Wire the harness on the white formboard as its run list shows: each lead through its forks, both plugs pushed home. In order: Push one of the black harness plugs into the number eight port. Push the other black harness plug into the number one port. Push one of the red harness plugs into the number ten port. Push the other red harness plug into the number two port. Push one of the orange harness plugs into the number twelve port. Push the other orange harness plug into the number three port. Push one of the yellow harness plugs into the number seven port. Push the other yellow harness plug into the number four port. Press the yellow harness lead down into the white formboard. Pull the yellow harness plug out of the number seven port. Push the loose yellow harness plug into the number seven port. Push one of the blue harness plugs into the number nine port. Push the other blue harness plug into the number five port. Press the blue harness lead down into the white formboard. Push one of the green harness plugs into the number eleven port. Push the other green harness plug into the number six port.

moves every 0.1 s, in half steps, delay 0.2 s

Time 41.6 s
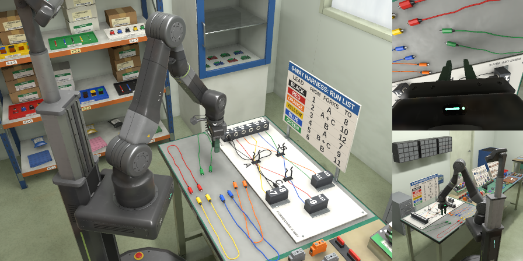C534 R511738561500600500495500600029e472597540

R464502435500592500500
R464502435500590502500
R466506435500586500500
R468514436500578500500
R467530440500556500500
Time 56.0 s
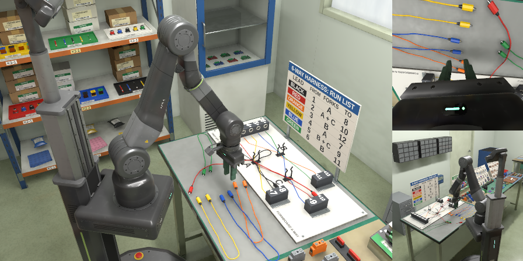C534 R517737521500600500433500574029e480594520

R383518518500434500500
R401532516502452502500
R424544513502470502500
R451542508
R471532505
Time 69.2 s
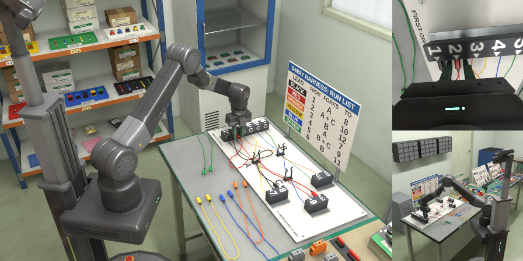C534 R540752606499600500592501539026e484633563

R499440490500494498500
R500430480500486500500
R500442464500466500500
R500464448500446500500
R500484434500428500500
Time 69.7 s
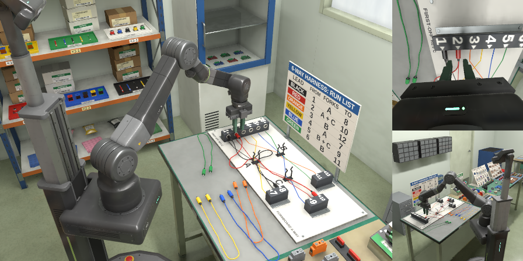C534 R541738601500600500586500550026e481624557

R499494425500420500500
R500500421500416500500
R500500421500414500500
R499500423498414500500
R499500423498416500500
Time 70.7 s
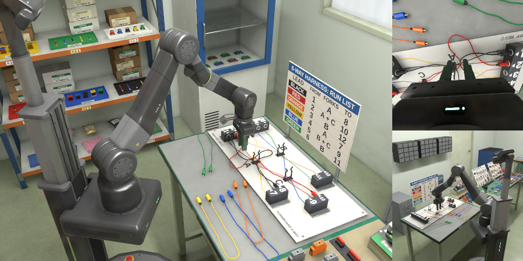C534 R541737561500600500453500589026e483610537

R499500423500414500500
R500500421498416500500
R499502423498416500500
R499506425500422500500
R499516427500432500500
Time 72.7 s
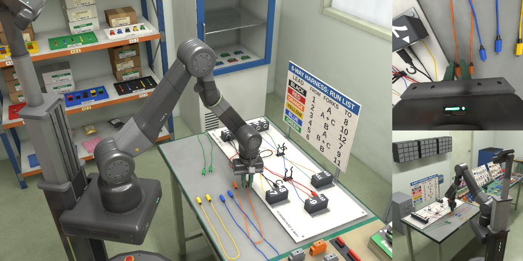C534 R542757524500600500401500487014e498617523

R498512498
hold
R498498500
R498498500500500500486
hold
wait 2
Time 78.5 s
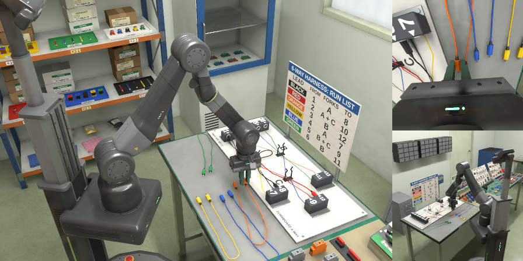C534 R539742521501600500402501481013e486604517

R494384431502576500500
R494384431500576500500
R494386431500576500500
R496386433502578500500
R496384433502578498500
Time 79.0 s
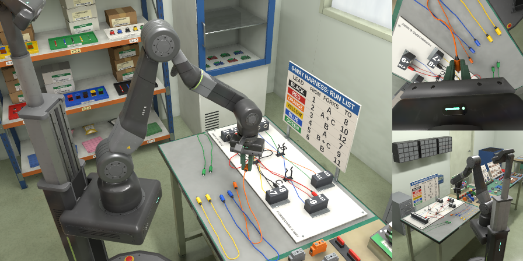C534 R538711504502600501412502547013e465590502

R497382441502578498500
R496378451504578497500
R498374464507578495500
R498370469509578493500
R499370476511578491500
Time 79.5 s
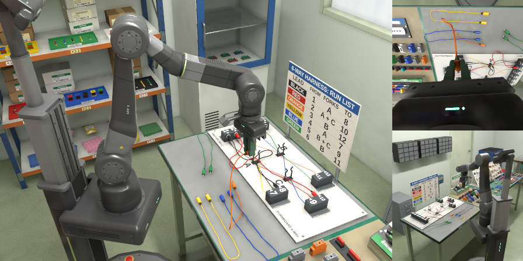C534 R537679488505600502466500594013e447585495

R499370476513576492500
R499370478515576494500
R499370476517576494500
R499370476519576494500
R499370478521576494500
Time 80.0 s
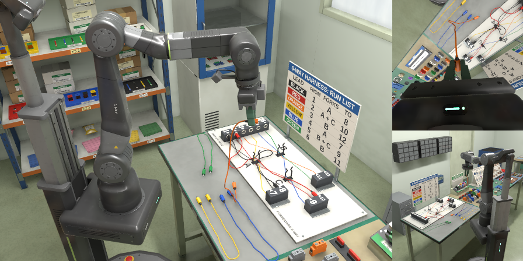C534 R537644482516599506537488592013e436583493

R499374478521574496500
R500384480521566496500
R500414484516550498500
R499444490510532499500
R500474496504516498500
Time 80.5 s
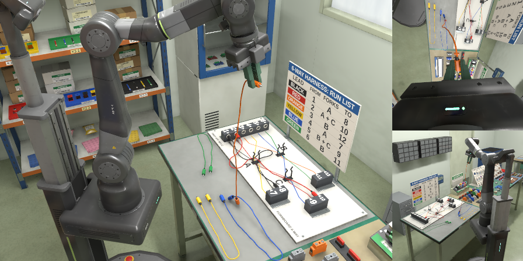C534 R537611476526596511584472547013e437583492

hold
hold
R498500500500500500500
hold
hold
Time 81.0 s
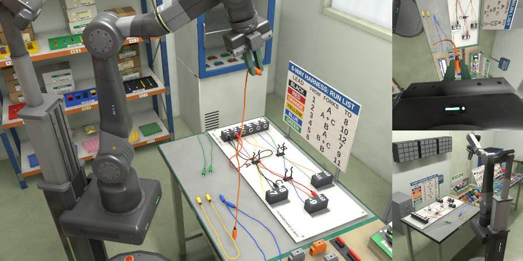C534 R537606475527596511588471537013e438583492

hold
hold
hold
hold
hold
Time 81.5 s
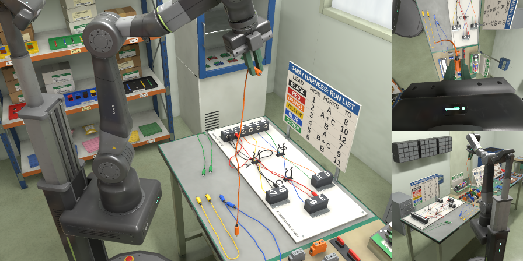C534 R537606475527596511588471537013e438583492

hold
hold
hold
hold
hold
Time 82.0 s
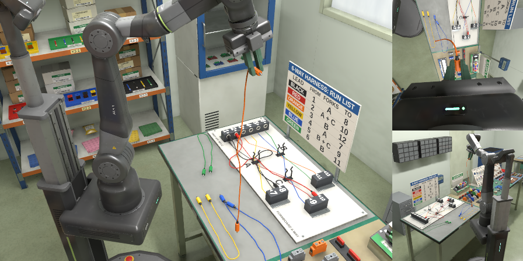C534 R537606475527596511588471537013e438583492

hold
hold
hold
hold
hold
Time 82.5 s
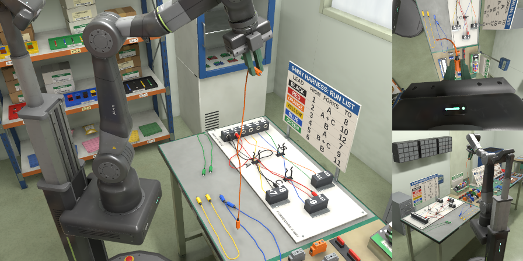C534 R537606475527596511588471537013e438583492

hold
hold
hold
hold
hold
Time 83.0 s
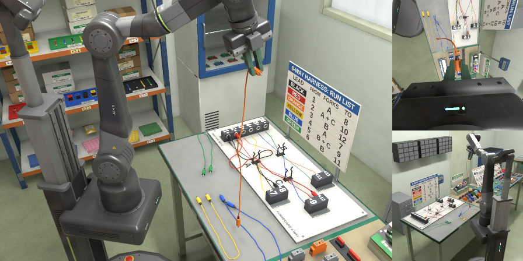C534 R537606475527596511588471537013e438583492

hold
hold
hold
hold
hold
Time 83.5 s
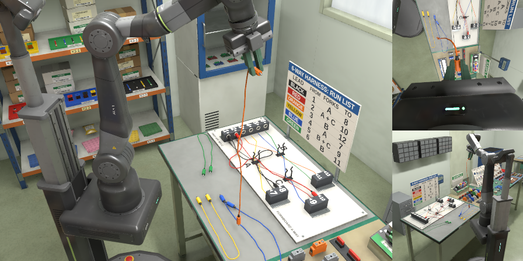C534 R537606475527596511588471537013e438583492

hold
hold
hold
R490498519
R479500544
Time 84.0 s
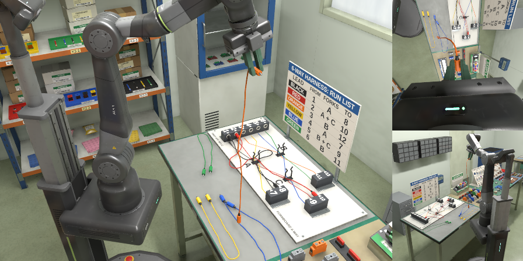C534 R537606475527596511588471537013e438583492

R463500576
R451502601
R446502614
R444502616
R444504616
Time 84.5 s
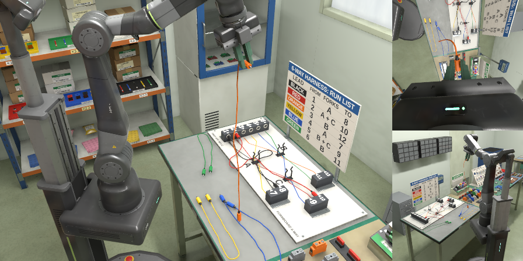C534 R529607493527596511588471537013e424582493

R446504616
R447504616
R446504616
R446502616
R446504616
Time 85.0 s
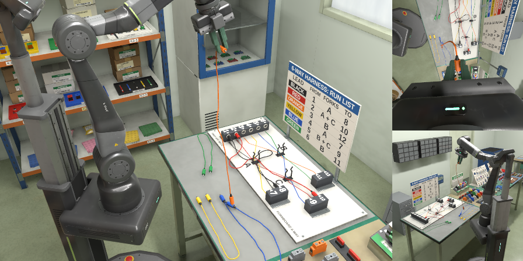C534 R514608524527596510588471537013e417583487

R447504616
R448506615
R450512611
R459524602502500502500
R478554578499500506500
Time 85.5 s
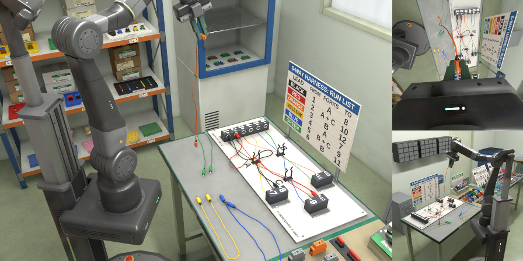C534 R500609555527596511588471537013e422582488

R498588552499500510500
R514610532499500512500
R519620523497500512500
R522624521495500511500
R522622521495500511500
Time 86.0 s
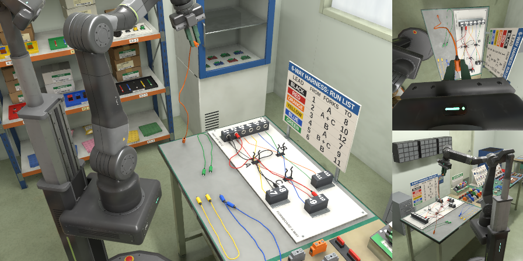C534 R497630572521597509590478538013e427582497

R522622521497498512500
R522622519497498510500
R528620518497500510500
R531610514497500508500
R521568507500500504500
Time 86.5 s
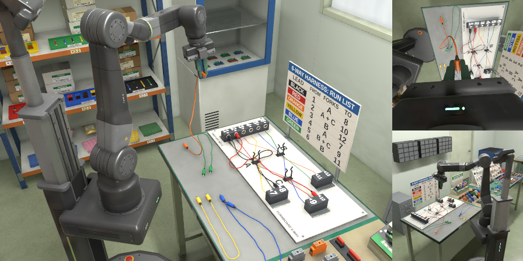C534 R503663578510599504591489539013e437584511

hold
R498496496
R498496498500500500500
hold
hold
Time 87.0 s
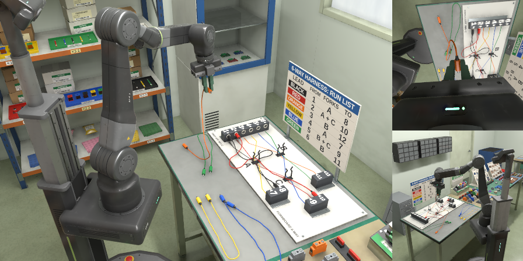C534 R507675579508600504592492539013e441586516

hold
hold
hold
hold
R526546503500500502500
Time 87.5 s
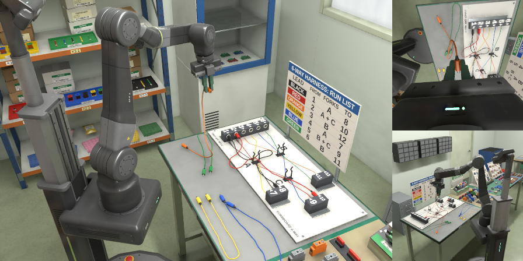C534 R507675580507600503592492539013e441586516

R551594508498500504500
R563616512497500506500
R561610510499500506500
R560608507500500504500
R562608508500500504500
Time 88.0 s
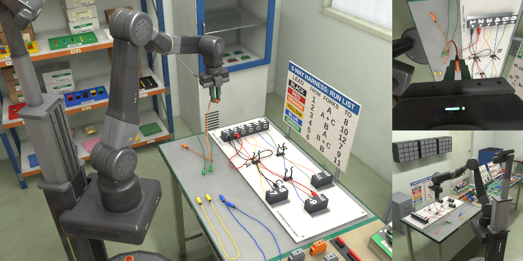C534 R517694582504600501592496539013e455593530

R565604512500500504500
R573596515
R588576523500500500500
R601556530500500500500
R609546533
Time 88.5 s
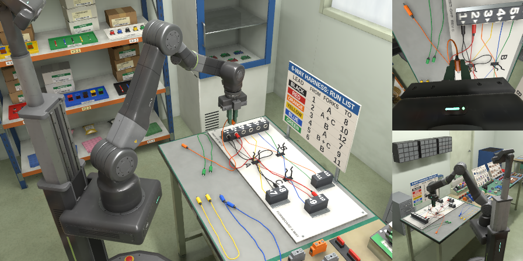C534 R536722585500600500592500539013e476610545

R613542534
R611538530
R607534517
R594524489500500498500
R578514457
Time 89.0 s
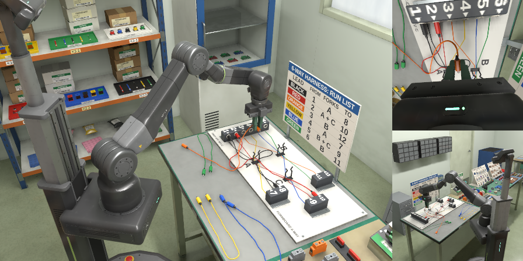C534 R566735594499600500592501539013e496636553

R560506435
R545504425
R535500426
R529504429
R521518442
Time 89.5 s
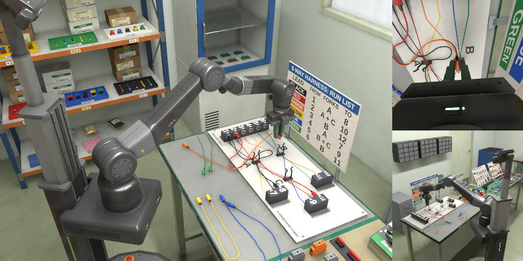C534 R584738580500600500592500539013e506642546

R513534459
R507550477
R503556488
R501548494
R498530496
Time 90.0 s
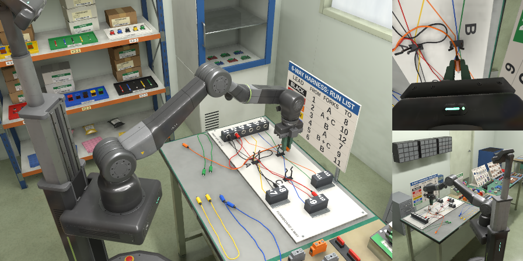C534 R589747569499600500592501539013e511647542

R498514496
hold
hold
hold
R507496493502500496500
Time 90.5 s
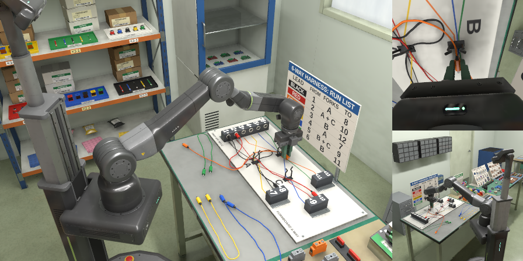C534 R589754568500600500592500539013e512650543

R520496484505500491500
R540494473508500481500
R557494463509500473500
R568492456512500469500
R568492454514500469500
R564492451511500473500
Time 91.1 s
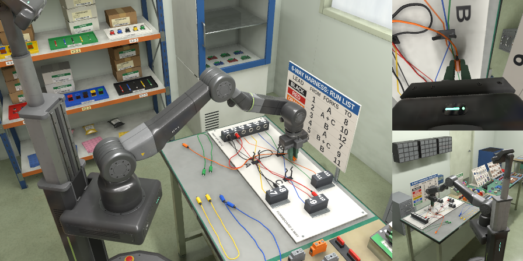C534 R599753562515599506591484538013e514647537

R554494450509500477500
R540496451506500485500
R528496453
R517496464
R509498475
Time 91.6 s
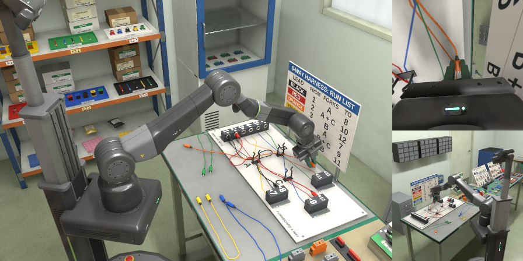C534 R614752549534593514586463536013e518647528

R501498488
hold
R498496498
hold
R498498498
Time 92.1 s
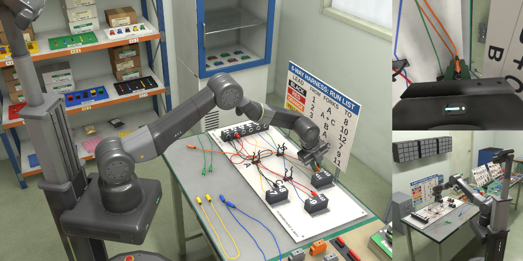C534 R616752545534593514586463536013e519647526

hold
R498498496
R501498492500502498500
R504498486
R506498483
R507498479
R507498479
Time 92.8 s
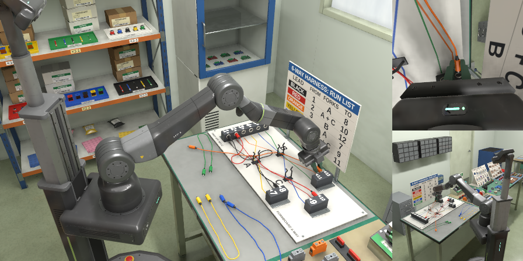C534 R617752543534593514586463536013e519647525

R507498479
R507498479
R506498481
hold
hold
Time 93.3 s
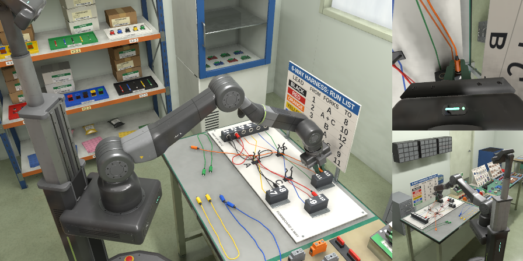C534 R618752540534593515586463536013e520648523

hold
R500498496
R498498502
hold
R498498500
hold
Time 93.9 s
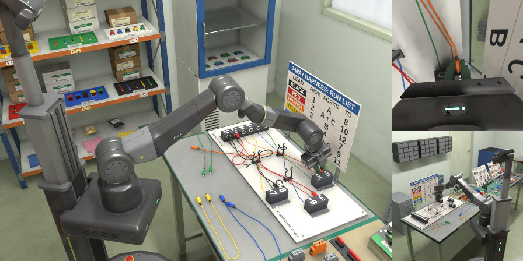C534 R619752540534593514586463536013e520648523

hold
hold
R498498500500500500513
hold
hold
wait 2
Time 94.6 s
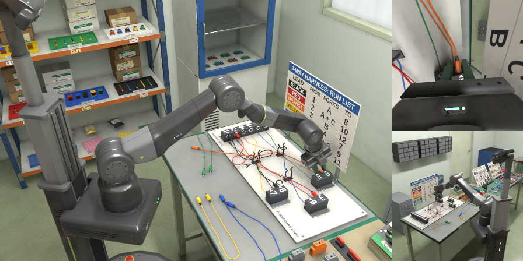C534 R619752540534593514586463536026e520648523

hold
R492482497
R484464496
R470442496500498500500
R456430501498496504500
R436436516493490511500
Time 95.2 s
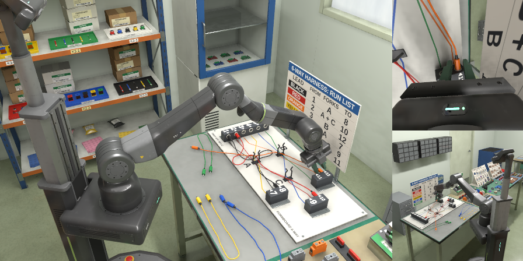C534 R616747540534593514586463536026e517641523

R415456534488484519500
R401476548483480524500
R392486555483476526500
R390490557482472528500
R391492553485466526500
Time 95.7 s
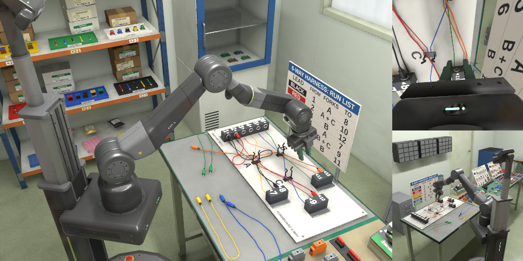C534 R596735548520598508584479550026e506628529

R401496548487452521500
R412500542492438513500
R421502535497426508500
R426502529500416504500
R430502530500412502500
